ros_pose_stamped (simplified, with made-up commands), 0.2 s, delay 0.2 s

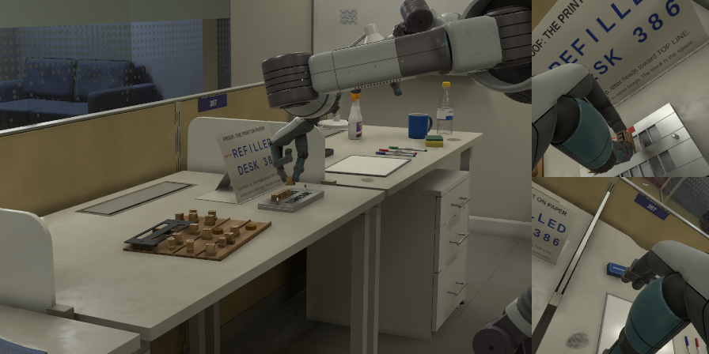R 647 -249 288, 0 0 -100, 100 0 0, 119, tips 21 -14 152, 30 130 154, 6 130 155. L 728 93 70, -14 14 -98, -97 -23 11, 3, tips 22 -42 153, 24 -75 155, 9 -55 79. Base. Camera -602 2032 555, 58 -79 -20, -81 -59 0
right_pose: {position: {x: 0.6474, y: -0.2486, z: 0.2876}, orientation: {x: -0.707, y: -0.707, z: 0.000, w: 0.000}}
right_gripper: {position: 0.1190}
right_thumb: {thumb_x: 0.0213, thumb_y: -0.0136, thumb_z: 0.1519}
right_index: {index_x: 0.0300, index_y: 0.1296, index_z: 0.1536}
right_middle: {middle_x: 0.0057, middle_y: 0.1303, middle_z: 0.1545}
left_pose: {position: {x: 0.7283, y: 0.0931, z: 0.0699}, orientation: {x: -0.777, y: 0.621, z: 0.097, w: 0.009}}
left_gripper: {position: 0.0028}
left_thumb: {thumb_x: 0.0215, thumb_y: -0.0418, thumb_z: 0.1531}
left_index: {index_x: 0.0238, index_y: -0.0746, index_z: 0.1545}
left_middle: {middle_x: 0.0089, middle_y: -0.0555, middle_z: 0.0788}
base: {forward: 0.0000, left: 0.0000, turn_left: 0.000}

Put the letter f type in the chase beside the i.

right_pose: {position: {x: 0.6474, y: -0.2485, z: 0.2877}, orientation: {x: -0.707, y: -0.707, z: 0.000, w: 0.000}}
right_index: {index_x: 0.0300, index_y: 0.1295, index_z: 0.1536}
left_pose: {position: {x: 0.7287, y: 0.0951, z: 0.0620}, orientation: {x: -0.787, y: 0.610, z: 0.093, w: 0.022}}
left_gripper: {position: 0.0000}
left_thumb: {thumb_x: 0.0234, thumb_y: -0.0559, thumb_z: 0.1490}
left_index: {index_x: 0.0258, index_y: -0.0618, index_z: 0.1503}
base: {forward: 0.0000, left: 0.0001, turn_left: 0.000}
